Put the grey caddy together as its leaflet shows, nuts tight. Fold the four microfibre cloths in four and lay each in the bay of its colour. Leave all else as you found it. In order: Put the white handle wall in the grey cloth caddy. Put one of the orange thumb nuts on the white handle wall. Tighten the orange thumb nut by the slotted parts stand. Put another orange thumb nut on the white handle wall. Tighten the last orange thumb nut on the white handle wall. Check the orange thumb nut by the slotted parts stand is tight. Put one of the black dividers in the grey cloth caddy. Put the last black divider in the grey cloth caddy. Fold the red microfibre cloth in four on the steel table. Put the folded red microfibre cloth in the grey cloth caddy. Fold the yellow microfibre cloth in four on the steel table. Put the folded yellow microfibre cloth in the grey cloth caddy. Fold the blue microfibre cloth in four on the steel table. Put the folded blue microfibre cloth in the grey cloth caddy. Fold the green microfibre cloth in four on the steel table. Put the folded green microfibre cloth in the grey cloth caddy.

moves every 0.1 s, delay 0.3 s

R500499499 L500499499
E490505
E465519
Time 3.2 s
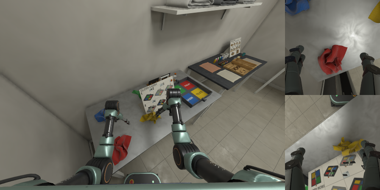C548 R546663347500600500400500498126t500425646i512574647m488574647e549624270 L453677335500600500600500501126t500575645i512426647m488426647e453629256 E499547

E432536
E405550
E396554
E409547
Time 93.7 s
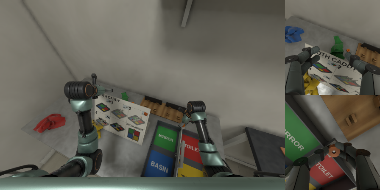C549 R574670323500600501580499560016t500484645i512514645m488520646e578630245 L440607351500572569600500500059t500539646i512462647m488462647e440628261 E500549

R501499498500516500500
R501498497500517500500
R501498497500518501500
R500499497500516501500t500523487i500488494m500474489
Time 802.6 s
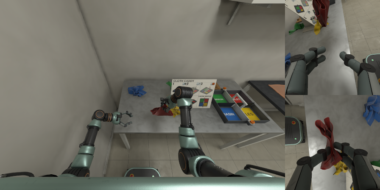C549 R539650349472593523500476597001t500491644i512509646m488508646e555627262 L476671335582554520500534406032t500525646i512476647m488476647e430632244 E500549

R513499492500495499500 L489493492505509510500
R514499490500494498500 L487493491506511512500
R515498489500493498500 L485492490507512513500
R515498489500493498500 L485492489506512513500
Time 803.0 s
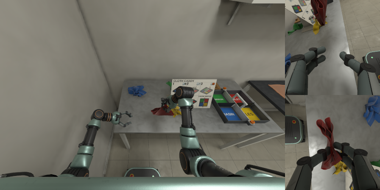C549 R541650348472593522497476597001t500491644i512509646m488508646e557628262 L474670334580557518495536407032t500525646i512476647m488476647e429632243 E500549

R515499490500494498500 L486493489506511512500
R515499490500494498500 L486492490506511512500
R515499489500493498500 L485493489506512513500
R515499489500493499500 L486493489506512513500
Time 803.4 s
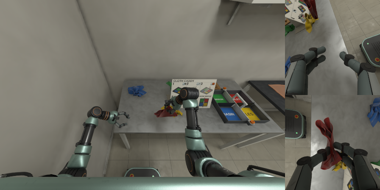C549 R547649344473594520487476596001t500491644i512509646m488508646e565628260 L467667329570571511471542414032t500525646i512476647m488476647e426631243 E500549

R516499490500493498500 L486493489507512513500
R516499490500493498500 L486492489507512513500
R515499489500494498500 L486493490506511513500
R514499489500494498500 L486493490506511512500
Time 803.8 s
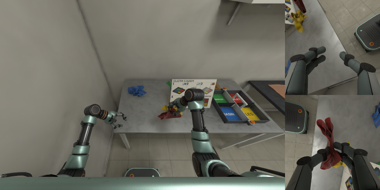C549 R553649340473595517477476594001t500491644i512509646m488508646e573628257 L461665325558581507450542424032t500525646i512476647m488476647e425631242 E500549

R515498490500493498500 L486493489506512513500
R515498490500493498500 L486493489506511513500
R515499489500493498500 L486493489506511513500
R515499489500494498500 L486493489506511513500
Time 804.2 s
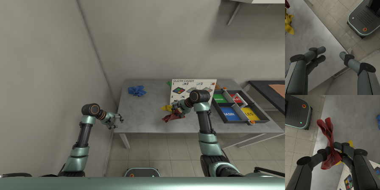C549 R559649336475596515468477592001t500491644i512509646m488508646e580627255 L455662321543590507432538437032t500525646i512476647m488476647e426631240 E500549

R514499490500494498500 L485493489506512513500
R514499490500493498500 L485494489506512513500
R514499489500493499500 L486494489506512512500
R515498489500493498500 L486494488506511513500
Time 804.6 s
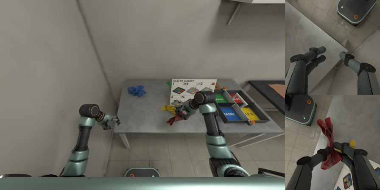C549 R566649332476596513459478588001t500491644i512509646m488508646e588625252 L449660317527596510417528453032t500525646i512476647m488476647e428632237 E500549

R515499490500494498500 L486493489506511513500
R515499490500494498500 L486494489506511513500
R512499491500495499500 L487495491506510511500
R509498493500496499500 L490496492504507508500
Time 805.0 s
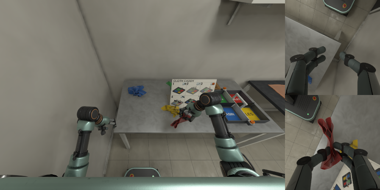C549 R572649328478597510449479584001t500491644i512509646m488508646e597622249 L442658313512598515406516469032t500525646i512476647m488476647e431633231 E500549

L494497495502504504500
hold
hold
hold
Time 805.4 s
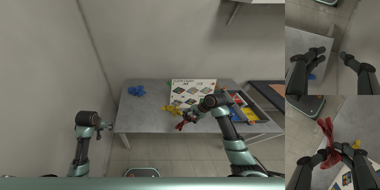C549 R576649325479597509444480580001t500491644i512509646m488508646e602619247 L437656310501598521402504482032t500525646i512476647m488476647e433633226 E500549

hold
R500499498 B500498500
B500494501
B500488501
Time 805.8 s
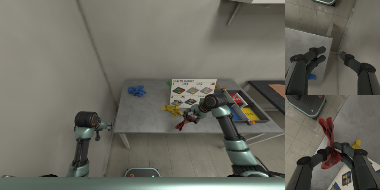C549 R576649325479597509444480580001t500491644i512509646m488508646e602619246 L437656310500598521402504483032t500525646i512476647m488476647e433633226 E500549

B499482502
B499477503
B499472503
B500466503
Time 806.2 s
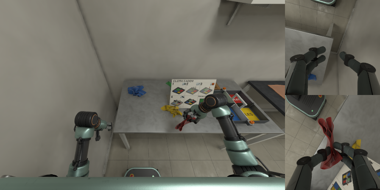C549 R577649325479597509444481580001t500491644i512509646m488508646e605619246 L438656310501598521402504483032t500525646i512476647m488476647e435633226 E500549

B500460504
B499456506
B499451506
B499446506
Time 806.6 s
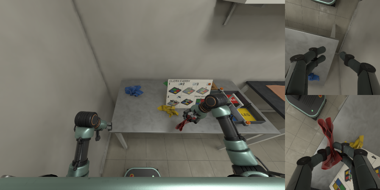C549 R577649325479597509444480580001t500491644i512509646m488508646e605619247 L438656310501598521402504483032t500525646i512476647m488476647e436633226 E500549

B499442506
B499438507
B499436507
B499432508
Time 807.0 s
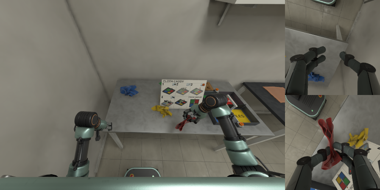C549 R577649325479597509444480580001t500491644i512509646m488508646e606619246 L438656310501598521402504483032t500525646i512476647m488476647e437633226 E500549

B499430508
B499428508
B499425509
B499423509
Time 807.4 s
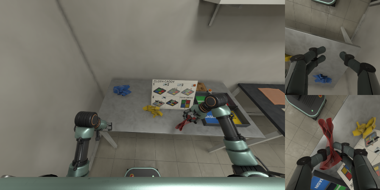C549 R577649325479597509444480580001t500491644i512509646m488508646e606619246 L437656310501598521402504483032t500525646i512476647m488476647e437633226 E500549

B499424509
B499421509
B499420509
B499422509
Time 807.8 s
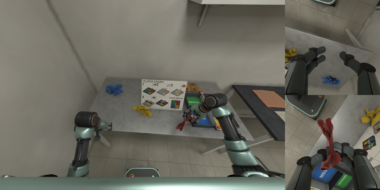C549 R576649325479597509444480580001t500491644i512509646m488508646e606619247 L437656310500598521402504483032t500525646i512476647m488476647e437633226 E500549

B499422509
B499424509
B499424508
B499426508
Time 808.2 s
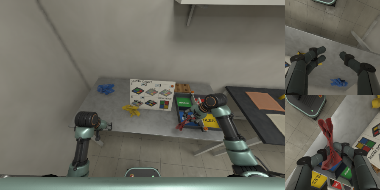C549 R576649325479597509444480580001t500491644i512509646m488508646e606619247 L437656310500598521402504483032t500525646i512476647m488476647e436633226 E500549

B499427508
B499430508
B499433508
B499435508
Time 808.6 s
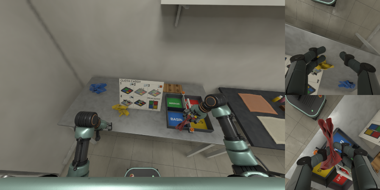C549 R576649325479597509444480580001t500491644i512509646m488508646e606619247 L437656310500598521402504483032t500525646i512476647m488476647e436633226 E500549

L498500499 B499439507
B499444506
B499449505
B499453505
